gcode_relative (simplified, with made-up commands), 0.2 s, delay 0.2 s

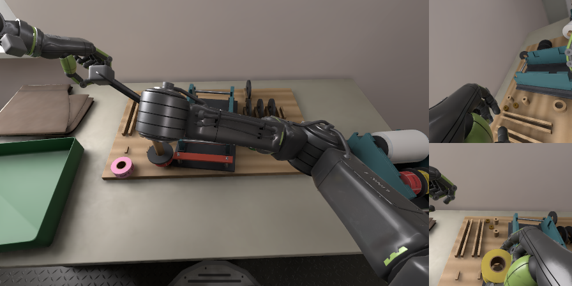R 440 155 188, 16 52 -84, 95 -30 0, 33, tips 15 14 124, 15 79 125, 6 45 62, -10 43 56, -22 42 51. L 567 306 220, 7 -18 -98, -70 69 -18, 11, tips 17 -28 106, 18 -66 107, 6 -43 74, -10 -40 66, -21 -39 59. Base. Head 0 52. Camera 98 3 545, 62 0 -78, 0 -100 0

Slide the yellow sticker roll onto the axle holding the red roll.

T1 G91 G1 X-0.1 Y-0.2 Z-8.6 A0.0 B0.0 C0.0 S17.3
T2 G91 G1 X0.0 Y0.0 Z0.0 A0.0 B0.0 C0.0 S11.5
